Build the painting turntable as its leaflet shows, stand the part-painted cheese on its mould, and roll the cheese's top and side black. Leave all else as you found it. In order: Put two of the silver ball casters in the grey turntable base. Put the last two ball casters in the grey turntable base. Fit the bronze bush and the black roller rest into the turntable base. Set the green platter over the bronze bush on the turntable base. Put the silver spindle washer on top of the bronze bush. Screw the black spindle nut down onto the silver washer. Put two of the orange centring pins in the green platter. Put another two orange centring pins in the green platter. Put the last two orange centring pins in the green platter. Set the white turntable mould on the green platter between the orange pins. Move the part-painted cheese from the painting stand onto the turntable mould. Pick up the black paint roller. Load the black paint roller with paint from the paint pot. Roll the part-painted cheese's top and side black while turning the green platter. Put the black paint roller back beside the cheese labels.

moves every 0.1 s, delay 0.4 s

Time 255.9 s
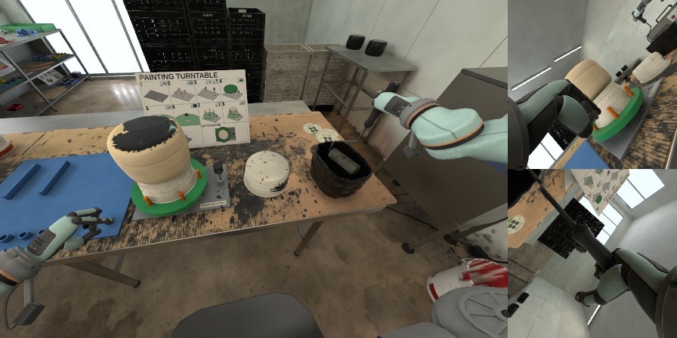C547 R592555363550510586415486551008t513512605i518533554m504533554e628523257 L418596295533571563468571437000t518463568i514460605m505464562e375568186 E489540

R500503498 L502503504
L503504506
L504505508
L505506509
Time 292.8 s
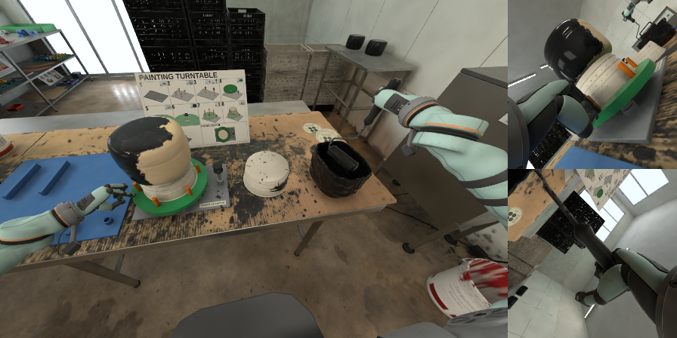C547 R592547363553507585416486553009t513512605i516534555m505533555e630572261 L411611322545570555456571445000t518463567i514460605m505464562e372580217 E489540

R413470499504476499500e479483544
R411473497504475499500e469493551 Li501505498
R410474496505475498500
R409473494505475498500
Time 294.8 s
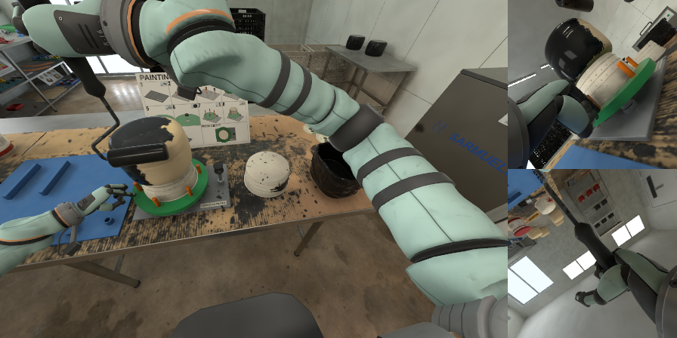C547 R436508319429484569430499428009t513512605i516534555m505533555e547543317 L411611322545570555456571446000t518463567i514457605m505464562e373581217 E489540

R506540477511500504500e499557493
R503547489507500502500e501555489
R502548494506500502500e505550487
R502541493508500503500 Li502509496
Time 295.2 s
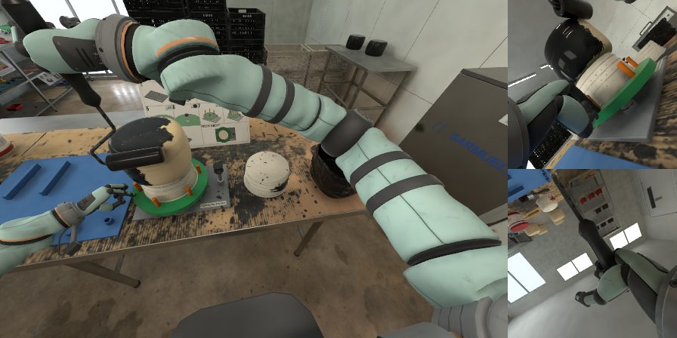C547 R435512317429473565431507428009t513512605i516534555m505533555e547551317 L411611322545570555456571445000t518463567i514458605m505464562e372581217 E489540

R503533489509500503500
R505522484507500502500 Li502509496
R506512479 L500503501499501501500i500507498
R506507479 L496503511499504501500
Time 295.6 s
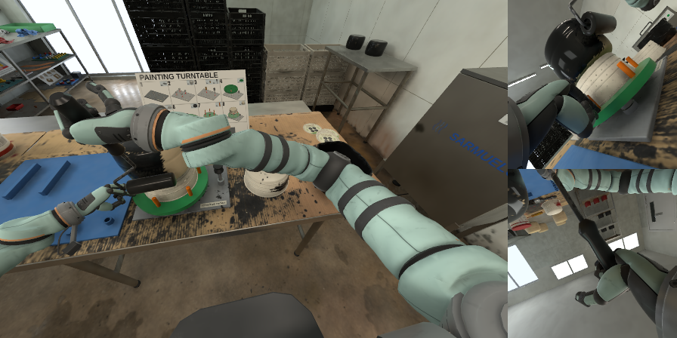C547 R437534310431462561430514430009t513512605i516534555m505533555e548578312 L411611322545570555456571445000t518463567i514458605m505464562e372581217 E489540

R505505483 L491504523500507500500i500508497
R502502494 L490504533500509500500i502509496
R499498505 L493504536499510501500
R497494514 L497504527499507501500i501509496
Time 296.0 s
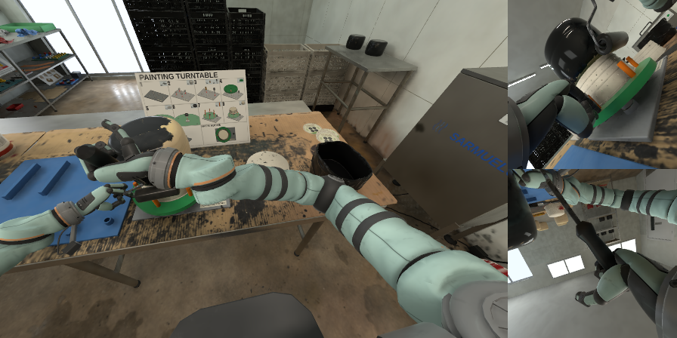C547 R439542303432456559430517431009t513512605i516534555m505533555e549586308 L411611323545570555455571446000t518463567i515459605m505464562e372580217 E489540

R496491519 L500505514499504501500i500508497
R496491516 L501504505
R496490513499500499500 Li501507497
R497482512496500498500
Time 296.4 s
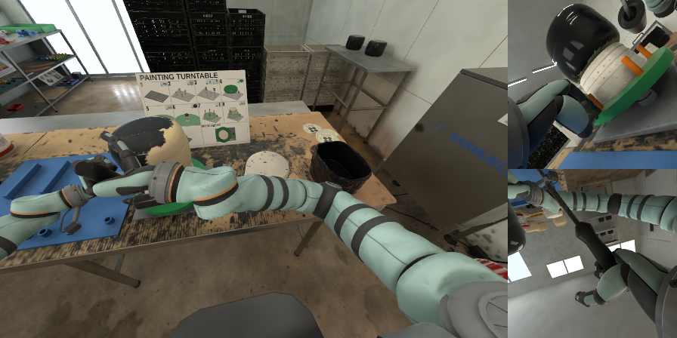C547 R440544300432456558430517431009t513512605i516534555m505533555e549589307 L407611335553570548449572452000t518463567i516461604m505464562e375581235 E489540

R498472510493500498500
R499461508494500498500 Li501506498
R500452507496500499500
R499450509496500499500e495453510 Li501505498
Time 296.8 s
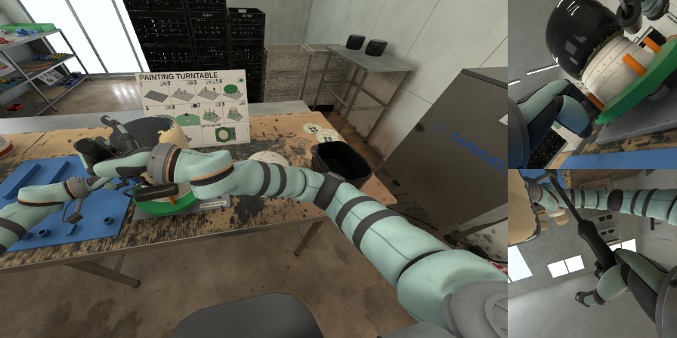C547 R437539308431458559430517431009t513512605i516534555m505533555e549580311 L407611338554570546447571454000t518463567i515462604m505464562e376581239 E489540

R496454516494500498500e497451508 Li501505498
R491463534488499496500e501444505
R488472548482499495500
R493482536487500497500
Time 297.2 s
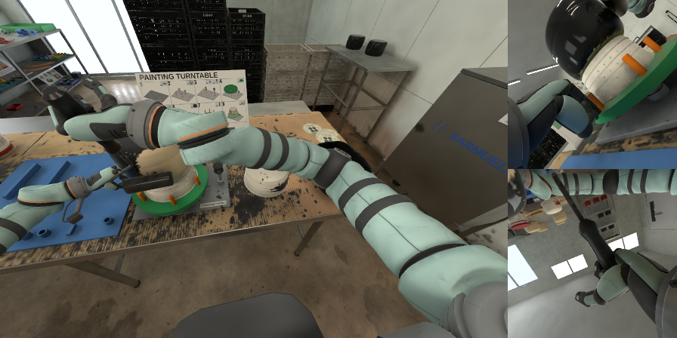C547 R437525311431465563430512429009t513512605i516534555m505533555e547567315 L407611338554570546447571454000t518463567i515462604m505464562e376581239 E489540

Li500504498
R501499502
hold
hold
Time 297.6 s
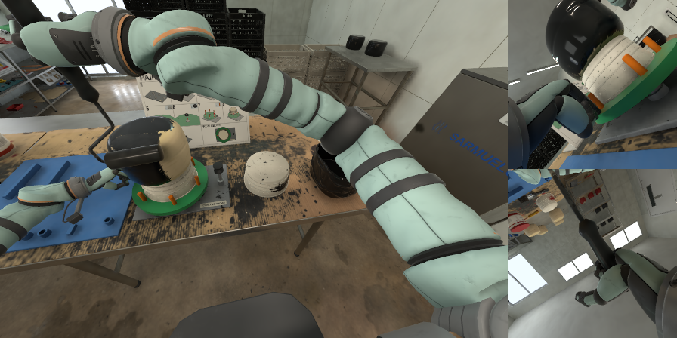C547 R433509324428481567431502427009t513512605i516534555m505533555e547543317 L407611338554570546447571454000t518463568i515462604m505464562e376581239 E489540

Li500503499
R502500496
R504501485
R506500478 L502505505500501501500i500503499
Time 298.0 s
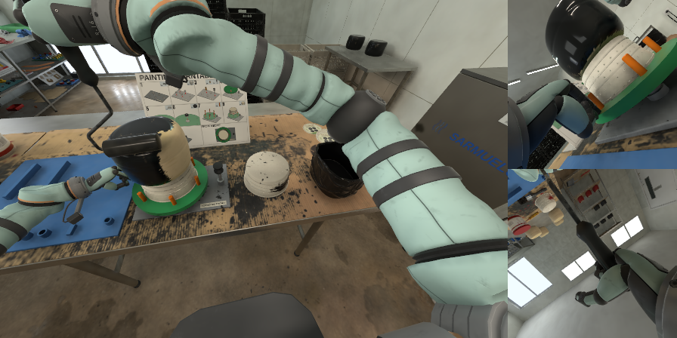C547 R432507328428484568431500428009t513512605i516534555m505533555e547539317 L407611338554570546447571454000t518463568i515462604m505464562e376581239 E489540

R507499479 L504505517500505501500i500502499
R505499486 L507505528500508500500
R502499498 L512505535500510500500
R500499508 L515505532500509501500i500503499
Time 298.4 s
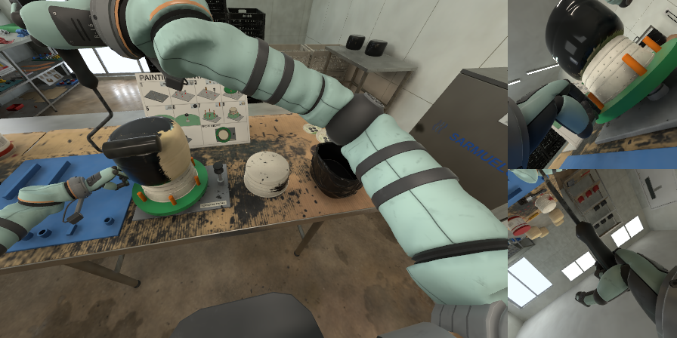C547 R433508323429484568431500428009t513512605i516534555m505533555e547542317 L407611338554570546447571454000t518463568i515461604m505464562e376581240 E489540

R497499516 L513504520499506502500
R496498519 L508504509499503502500i500502499
R496497516 Li500502499
R499502502504500501500
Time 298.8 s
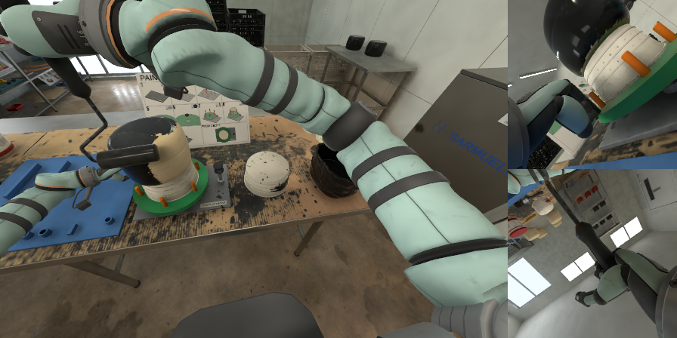C547 R434508319429484568431500428009t513512605i516534555m505533555e547543317 L410611350560569539442572462000t518463568i515461604m505464562e386580261 E489540

R507513472513500503500 Li500502499
R513525456518500505500
R512535467515501505500
R507542482509500503500
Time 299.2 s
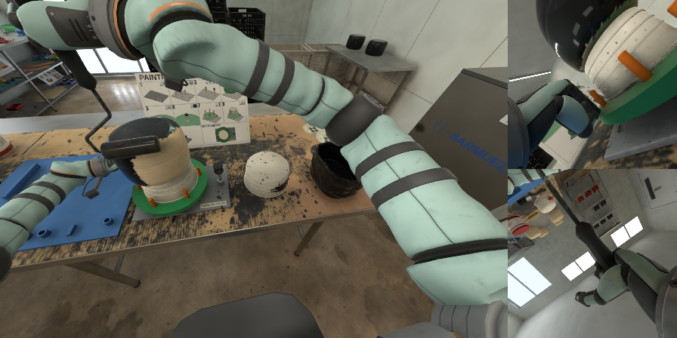C547 R433508326428484568431500427009t513512605i516534555m505533555e547540317 L412611353561570536439571464000t518463567i515460604m505464562e389579264 E489540

R503547491506500502500
R502547494506500502500
R503539493508500502500
R504528490509500502500
